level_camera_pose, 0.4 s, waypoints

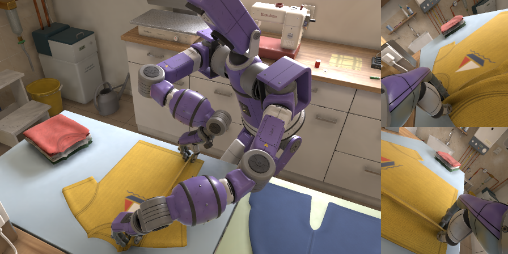R -9 834 889, -2 100 1, -90 -2 43, 10, tips 15 30 125, 21 53 126, 4 56 125, -12 56 122. L -174 834 550, -2 100 1, 90 2 -44, 10, tips 16 -31 124, 21 -55 126, 4 -56 125, -12 -56 122. Base. Camera 850, 0 61 79, 100 0 0
R498708472498600501410498543010t500500500i500500500m500500500r500500500 L457709387498600501590502456010t500500500i500500500m500500500r500500500 B500500500

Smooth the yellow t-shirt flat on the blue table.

R497709473498600501410498543000t500508500i500494499m500492500r500492500 L456709388498600501590502456000t499492500i500509498m500508500r500509500
